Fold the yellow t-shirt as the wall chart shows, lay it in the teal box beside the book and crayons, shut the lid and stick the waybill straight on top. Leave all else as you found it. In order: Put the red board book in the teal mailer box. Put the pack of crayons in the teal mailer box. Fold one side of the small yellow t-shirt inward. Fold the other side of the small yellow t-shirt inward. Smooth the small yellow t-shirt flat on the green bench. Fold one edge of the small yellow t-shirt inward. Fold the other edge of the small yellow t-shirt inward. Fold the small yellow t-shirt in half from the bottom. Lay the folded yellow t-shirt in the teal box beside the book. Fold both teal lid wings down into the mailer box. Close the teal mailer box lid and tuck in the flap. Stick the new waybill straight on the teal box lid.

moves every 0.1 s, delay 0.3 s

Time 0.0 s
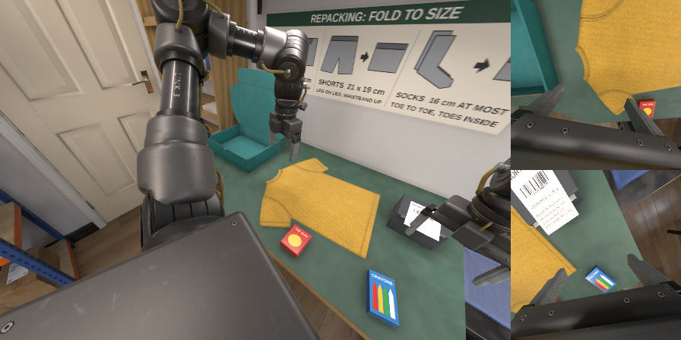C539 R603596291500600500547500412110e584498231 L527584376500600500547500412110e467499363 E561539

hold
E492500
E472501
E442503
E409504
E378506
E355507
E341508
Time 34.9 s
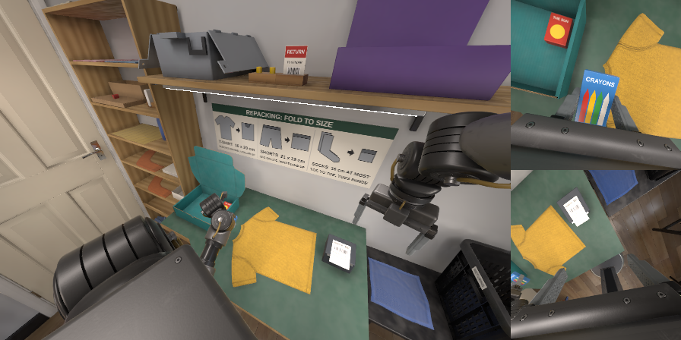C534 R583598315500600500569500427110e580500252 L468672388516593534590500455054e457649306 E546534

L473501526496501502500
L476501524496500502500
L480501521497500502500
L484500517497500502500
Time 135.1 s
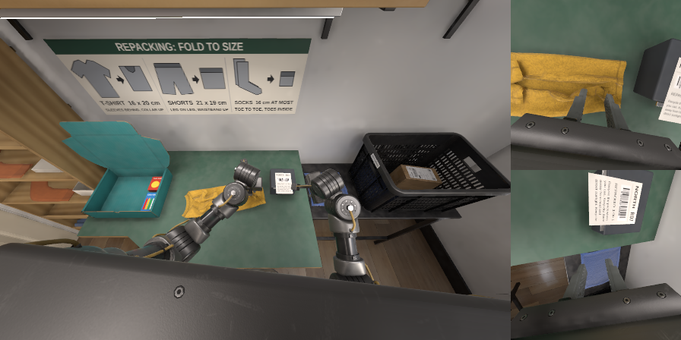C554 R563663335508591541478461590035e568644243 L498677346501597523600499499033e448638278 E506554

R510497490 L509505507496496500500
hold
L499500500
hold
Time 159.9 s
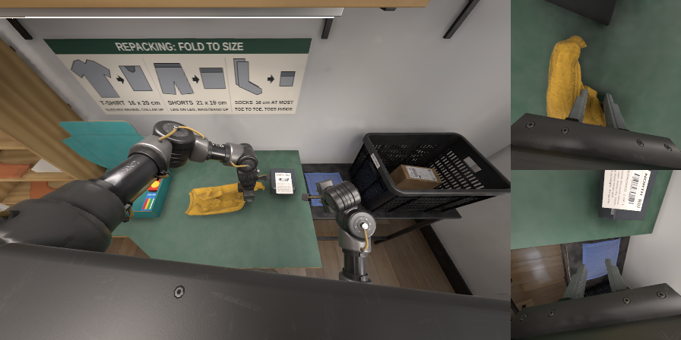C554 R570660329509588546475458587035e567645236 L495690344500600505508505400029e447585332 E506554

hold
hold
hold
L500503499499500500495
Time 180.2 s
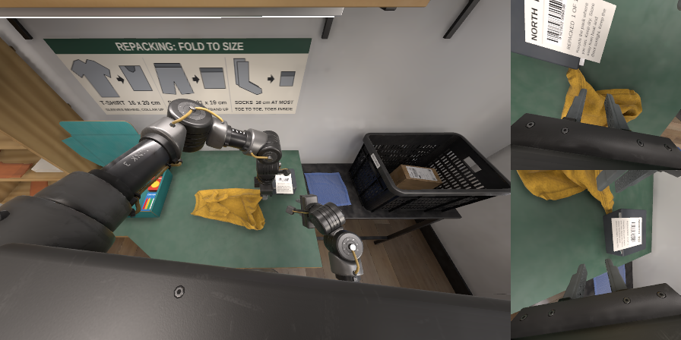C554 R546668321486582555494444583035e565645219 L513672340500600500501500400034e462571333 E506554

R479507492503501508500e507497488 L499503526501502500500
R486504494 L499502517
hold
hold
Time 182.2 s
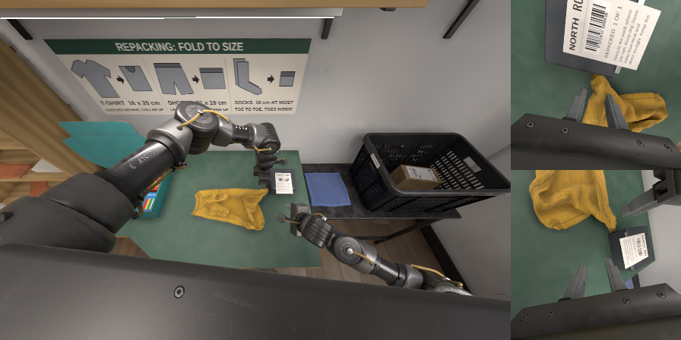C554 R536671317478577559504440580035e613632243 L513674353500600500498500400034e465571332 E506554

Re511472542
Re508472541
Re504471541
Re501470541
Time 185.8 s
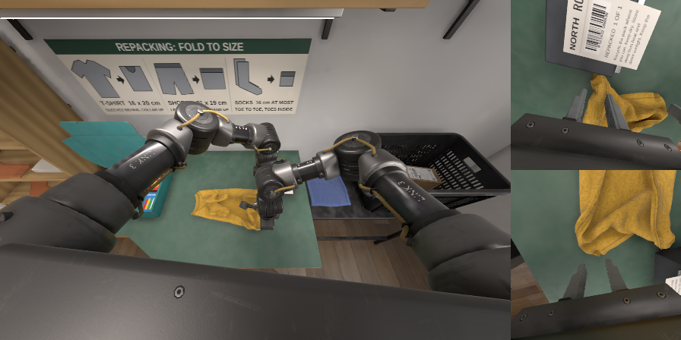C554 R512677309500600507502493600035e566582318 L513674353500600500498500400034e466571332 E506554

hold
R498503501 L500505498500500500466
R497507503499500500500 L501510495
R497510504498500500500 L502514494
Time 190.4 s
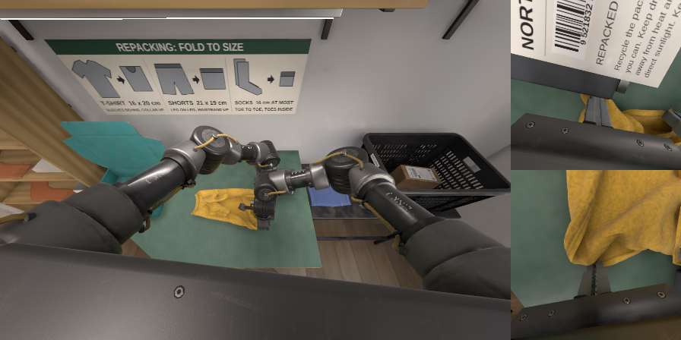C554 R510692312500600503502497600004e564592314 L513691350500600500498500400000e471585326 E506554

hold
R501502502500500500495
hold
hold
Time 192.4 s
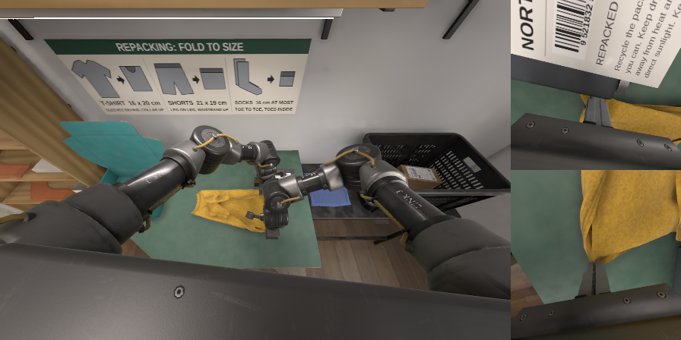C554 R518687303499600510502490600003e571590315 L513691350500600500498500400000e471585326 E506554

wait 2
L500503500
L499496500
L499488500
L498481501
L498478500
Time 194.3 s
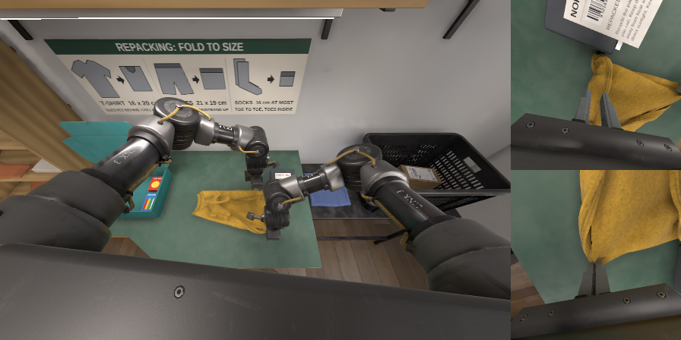C554 R518686303499600509502491600003e571590314 L502672348500600507511507401017e452570336 E506554

R497494514493500499500 L465489491505485499500
R497495513494500499500 L465490492505485498504
R497497512494500499500 L466493492504486498500
R497497513493500500500 L467494492503486497500
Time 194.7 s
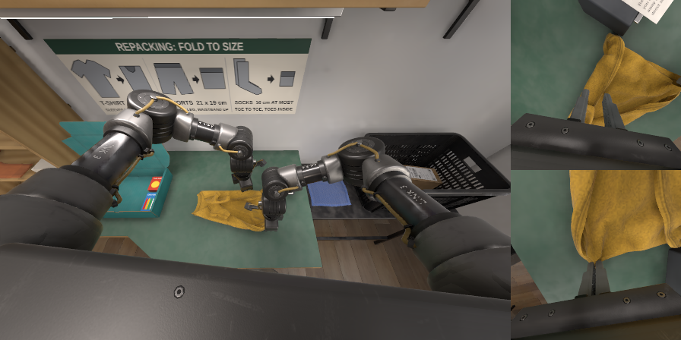C554 R517682309500600501502499600003e571586316 L490666345499599515529515405025e439566337 E506554

R497498513493500500500 L469495492501488497500
R498499513493500500500 L470496492501488496500e466496494
R498501513493500499500 L471497492501489496500
R498502513492500500500 L470498492502489495500
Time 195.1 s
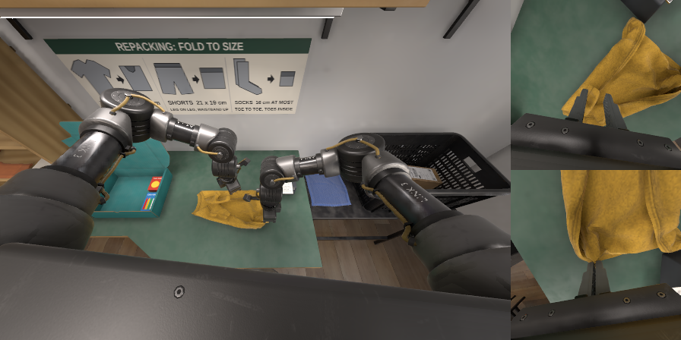C554 R516680314501600492502508600003e569584317 L477663342498598521547519414029e426565337 E506554

R497504513493501501500 L470498492502489494500
R497505513493501501500 L469498492502488494500
R497506512493500501500 L469498492502488494500
R498506512493500501500 L469498491502489493500
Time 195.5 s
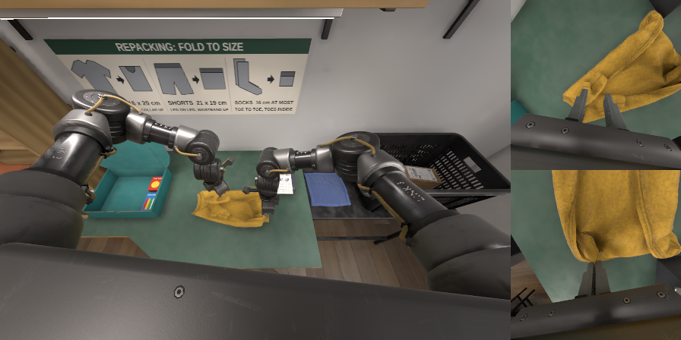C554 R515681319501598483502517598003e565583317 L465662340501597522560517422029e412565334 E506554

R499507511494501501500 L469498491503489493500
R499506510495501501500 L469498490503489492500
R499506509495500501500 L469499490503488492500e454501467
R499506509495500501500 L469499491504488492500
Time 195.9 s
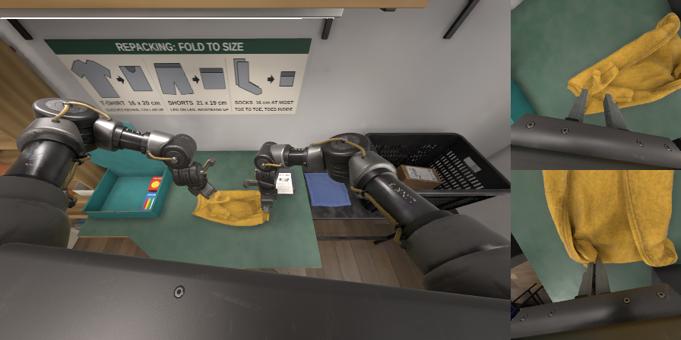C554 R514683325499596472502528596003e558584316 L452661336506596526574513434029e390566325 E506554

R498506509496501501500 L469499491504488492500
R499505509497501501500 L470499491503489493500
R499503506 L479499493502493495500
hold
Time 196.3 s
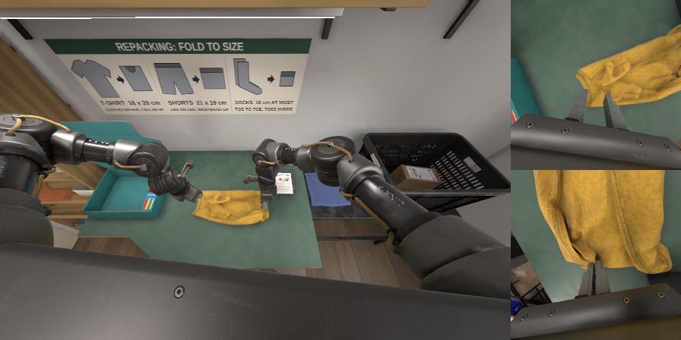C554 R514685328498594466502534594003e552585315 L441660333511595531584508446029e377566315 E506554

hold
L502500501500500500500
hold
hold
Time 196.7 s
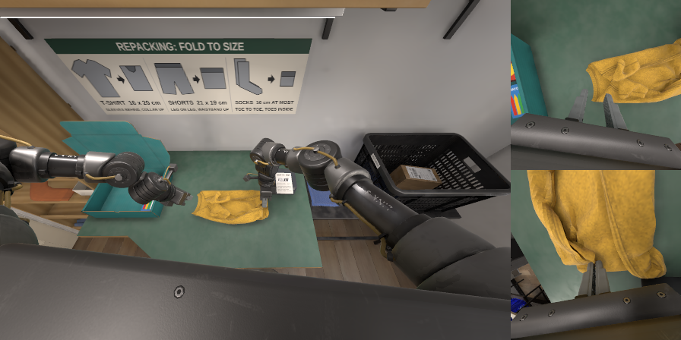C554 R514686330497593464503536593003e546587314 L433660331514593535589503455029e366567304 E506554

L499500499
L499500499
L500500499
hold
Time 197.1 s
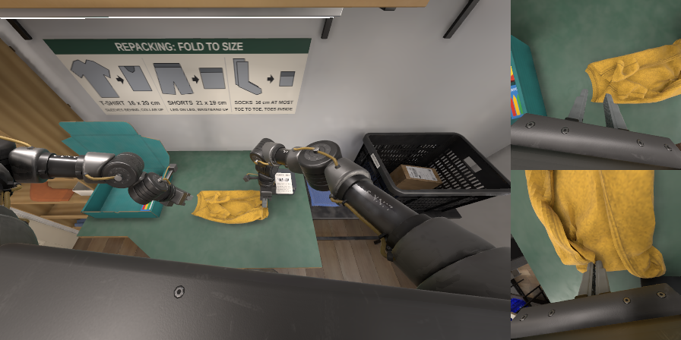C554 R513687330496593464503536593003e545587313 L433660331514593535589503455029e365567303 E506554

hold
R500500499
hold
R500500501
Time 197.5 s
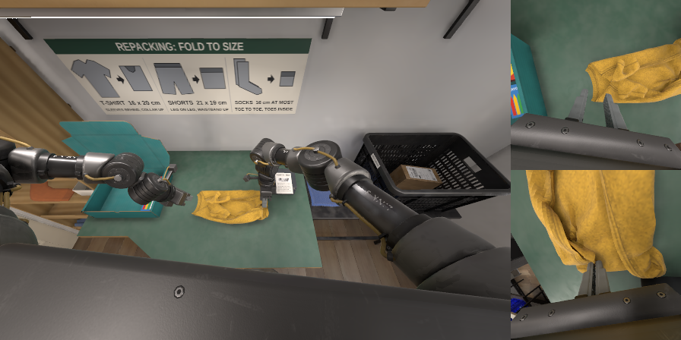C554 R513687330496593464503536593003e545587313 L433660331514593535589503455029e365567303 E506554

R500500504502500501500
R500500507504500501500
R501500508505500501500
R500500508504500500500
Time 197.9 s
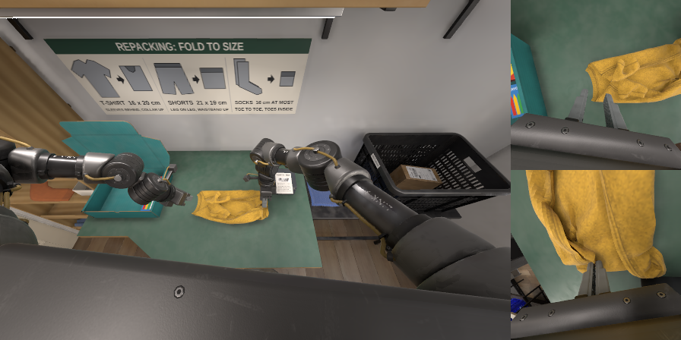C554 R513687330496593464503536593003e545587313 L433660331514593535589503455029e365567303 E506554

R501500508504500500500
R500500508505500501500
R501501508505500501500
R500501506504500501510
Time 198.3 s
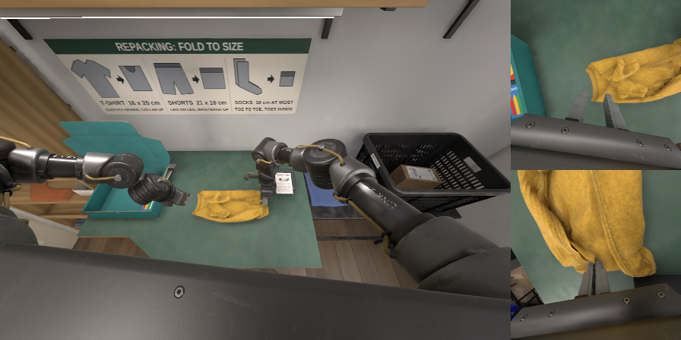C554 R513687333496595470502531595003e548586314 L433660331514593535589503455029e365567303 E506554

R501500504502500500506
hold
hold
R499500499500500500503
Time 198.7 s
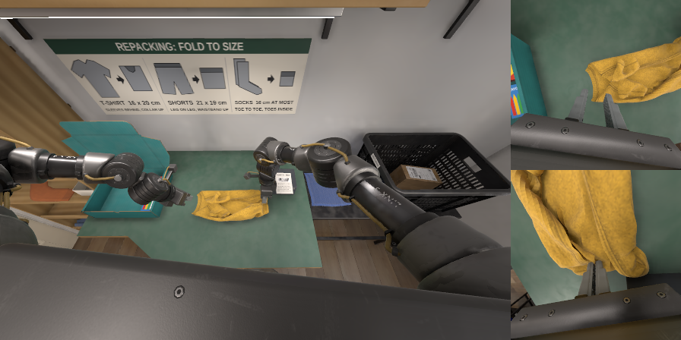C554 R513687336495597475502525597004e551586315 L433660331514593535589503455029e365567303 E506554

hold
hold
R501499500
R500499500500500500507
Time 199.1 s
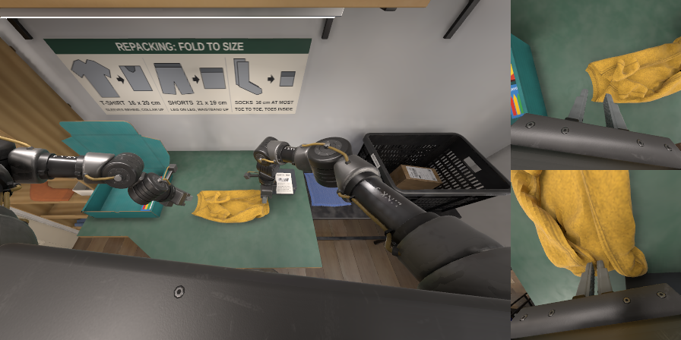C554 R514687336495597475502525597009e551586315 L433660331514593535589503455029e365567303 E506554

R500499501
R500497501
R500494502502500500500
R500491504504500500504
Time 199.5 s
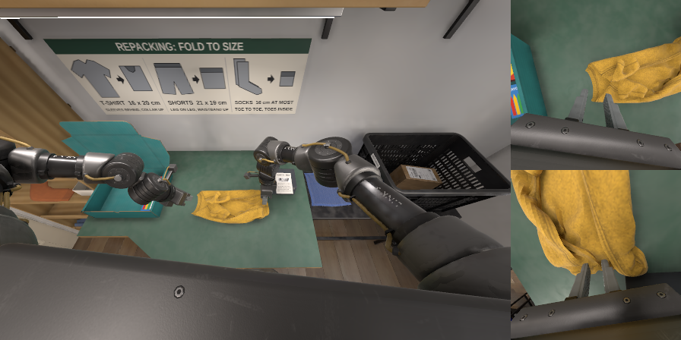C554 R513687336495597475502525597022e551585315 L433660331514593535589503455029e365567303 E506554

R500488505506500501500
R500486505506499501500
R501485504506498501500
R501484503507496501500
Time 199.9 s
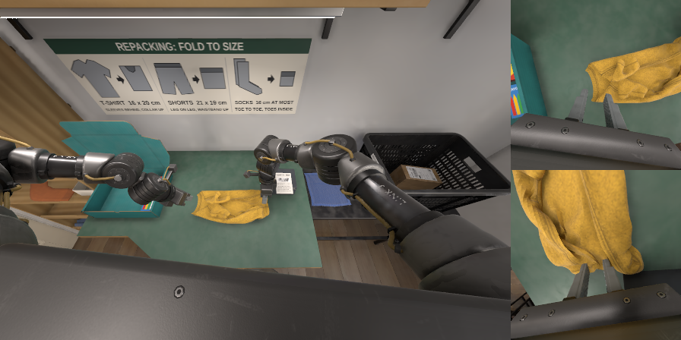C554 R513684337495598480502521598026e555583317 L433660331514593535589503455029e365567303 E506554

R501483503508494501500e517482507
R501481503508491502503e517481507
R502481502508489502500
R502480502509487502504
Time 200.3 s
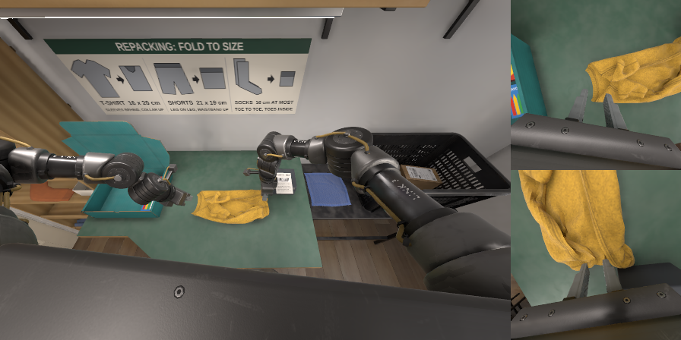C554 R514679339494599487499513599026e561580318 L433660331514593535589503455029e365567303 E506554

R502479502510485502500
R502483501507487501500
R502490501504493501500
R501497500501498500500
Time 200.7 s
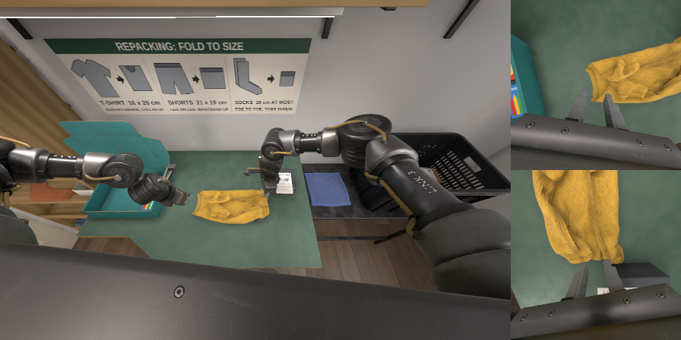C554 R514670340493600500481499598030e569571321 L433660331514593535589503455029e365567303 E506554

hold
hold
hold
hold
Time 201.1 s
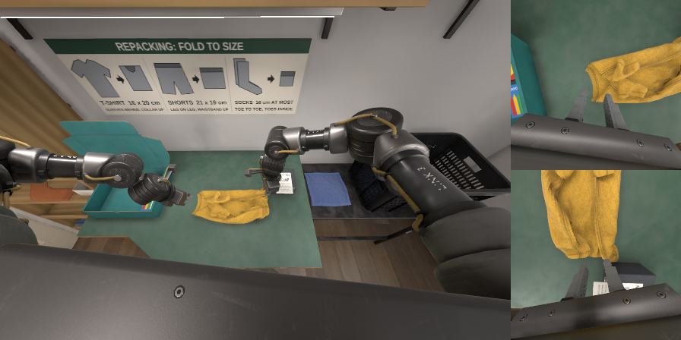C554 R515667340493600503474495597030e571569321 L433660331514593535589503455029e365567303 E506554

R500500500
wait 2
R501500500
R502500500 L501500501 B500500501
B500500503
R502500500 L502500501 B500500505
R502500500500501500500 L502500501500501500500 B500500506
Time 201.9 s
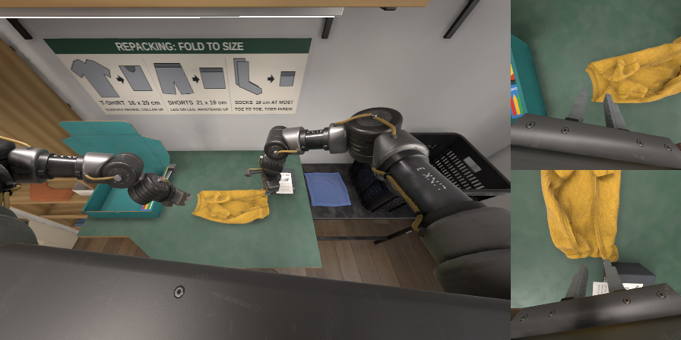C554 R515668340493600503474496597030e571569321 L433660331514593535589503455029e365567303 E506554

R503500499 L503500502 B500500507
R505500499500501500500 L505500502500501500500 B500500509
R507500499500501500500 L506500503500501500500 B500500511
R508500500500502500500 L507500504500502500500 B500500512
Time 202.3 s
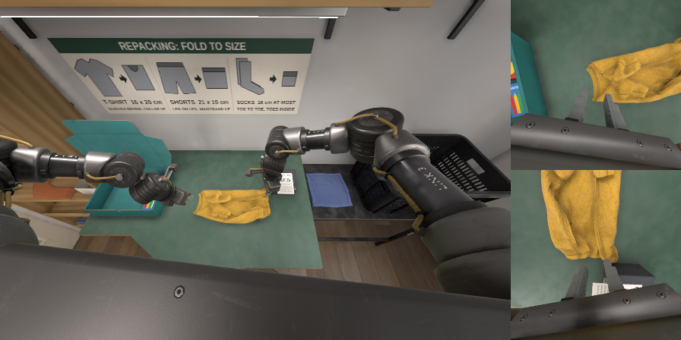C554 R516668340493600503475496597030e572569321 L433660331515593535589503454029e366567304 E506554

R509500499500502500500 L508499505500502500500 B500500513
R510500498500503500500 L510499505500503500500 B500500514
R511499498500503500500 L511500506500503500500 B500500515
R513499498500503500500 L513500506500503500500 B500500516
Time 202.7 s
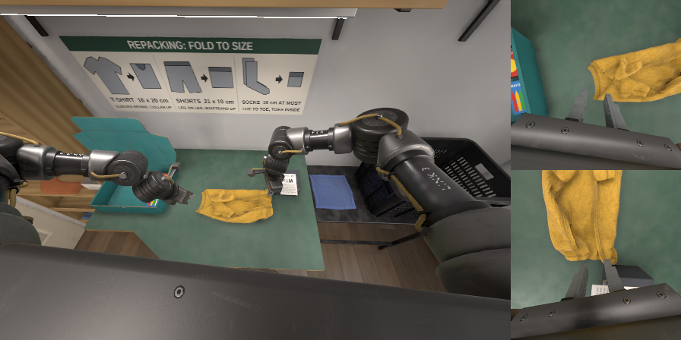C554 R518668340493600503477496597030e574569321 L436660333515593534588503453029e368567306 E506554

R514500498500503500500 L513500507500503500500 B500500518
R515500497500504500500 L514500507500504500500 B500500519
R516500497500504500500 L515500508500504500500e512498513 B500500520
R517500496500504500500 L517499508500504500500 B500500520
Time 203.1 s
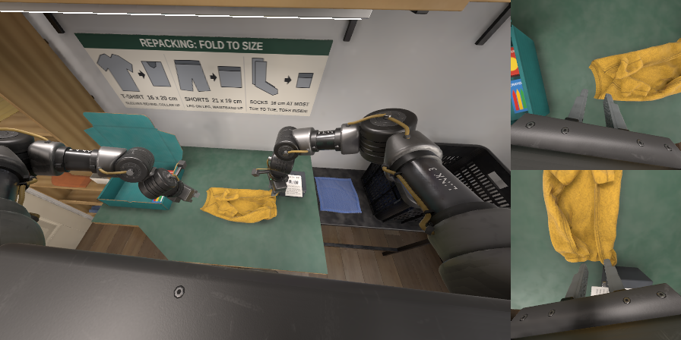C554 R523667339493600503481495598030e579569320 L441660335517593534586503449029e372568310 E506554

R518500496500504500500 L518499508500504500500 B500500521
R519500495500504500500 L518500508500504500500 B500500522
R519500495500504500500 L519500508500505500500 B500500523
R520500494500505500500 L520500508500505500500 B500500524
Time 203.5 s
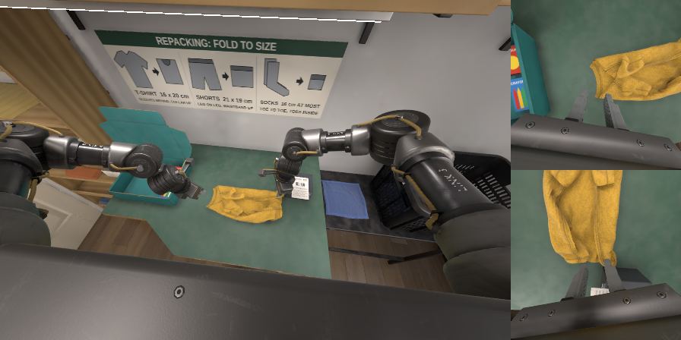C554 R529668338493600504486495599030e585569319 L446660338518593533583503445029e376568315 E506554

R520500494500505500500e518497496 L521500508500505500500 B500500525
R521500494500505500500 L521500508500505500500 B500500525
R522500493500505500500 L522500508500505500500 B500500525
R521500492500506500500 L524499508500505500500 B500500525
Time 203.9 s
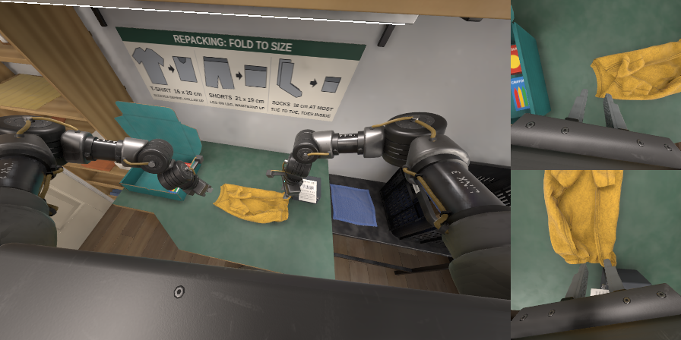C554 R536668336493600504492495600030e592570317 L454660341520593532580503440029e382568319 E506554

R522500492500506500500 L525499508501505500500e520498514 B500500526
R522500492500505500500 L524499508501506500500 B500500526
R522500491499505500500 L524500507500506500500 B500500526
R522500490499505500500 L525500506500506500500 B500500526
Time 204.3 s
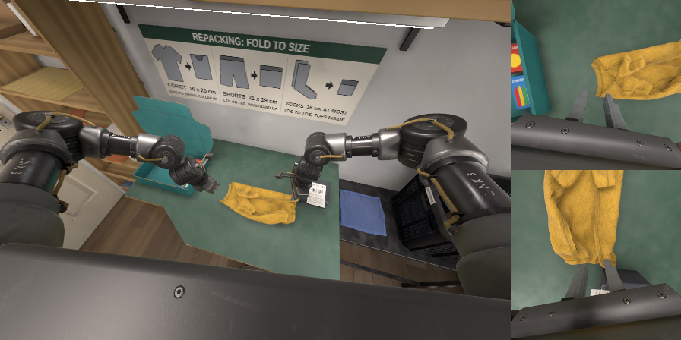C554 R545668332494600505500495600030e601569315 L463660344523593530575503434029e391569324 E506554

R522500490500506500500 L525500506500505500500 B500500526
R522500490500506500500 L525500505500505500500 B500500526
R521500489500506500500 L525500505500506500500 B500500526
R521500489500506500500 L525500504500506500500 B500500525
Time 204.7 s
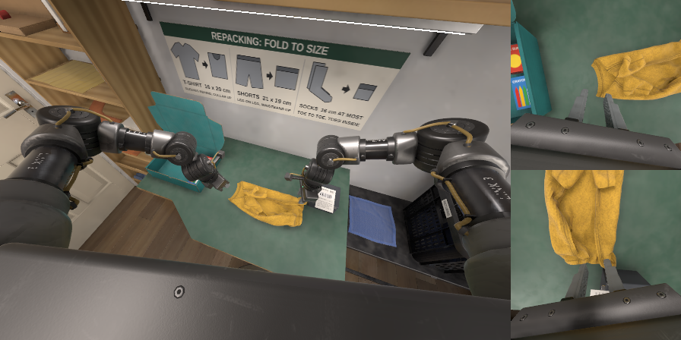C554 R553668329494600505506496600030e608569311 L472660346524593529570504429029e398569328 E506554

R521500488500505500500 L525500504500506500500 B500500524
R521500488500505500500 L525499503500505499500e521498508 B500500524
R520500488500505500500e518496489 L525499503500505499500e521497508 B500500523
R519500488500506500500 L524499503500505500500e521499507 B500500523
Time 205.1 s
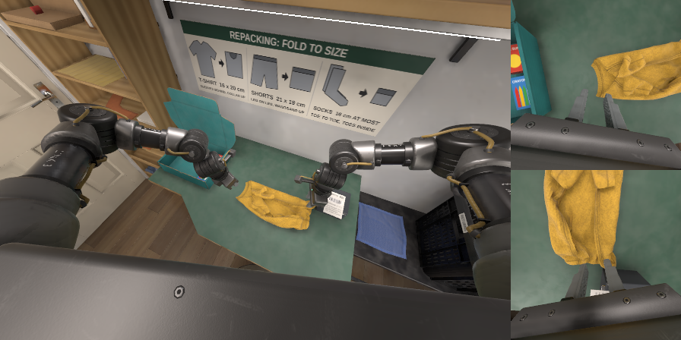C554 R562668325494600506515495599030e617569306 L483661348527593526564503423029e407570331 E506554

R519499488500505500500 L523500502500505500500e520503505 B500500522
R518499488500505500500 L522500502500505500500e519503504 B500500521
R517500488500505500500 L522500501500505500500e519502504 B500500520
R516500488500505500500 L521500501500505500500e519500504 B500500519
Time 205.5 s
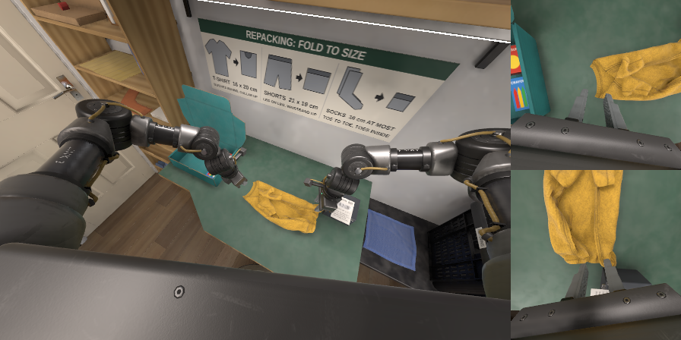C554 R568668320495600506521495598030e623568302 L491660349529593525559503420029e414569334 E506554

R516501488500504500500 L520500500500505500500 B500500519
R514500489499504500500 L519499500500504500500 B500500517
R513500489499504500500 L519499499500504500500 B500500516
R513500489500504500500 L518500500500504500500 B500500515
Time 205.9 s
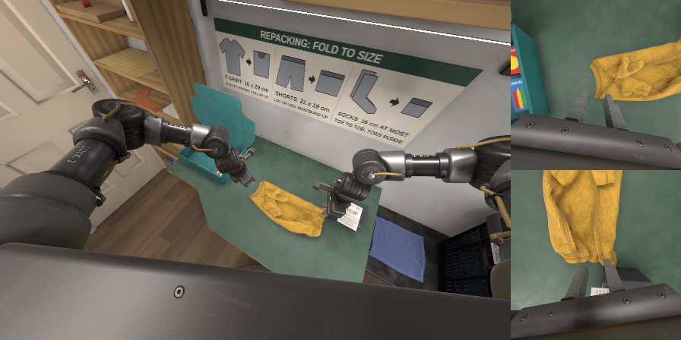C554 R575668315495600507528495596030e630568296 L500660349530593522553503415029e422570335 E506554

R512500490500504500500 L516500499500504500500 B500500514
R511500491500503500500 L515500499500503500500 B500500512
R510500491500503500500 L514500499500503500500 B500500511
R509500491500503500500 L513500499500503500500 B500500509
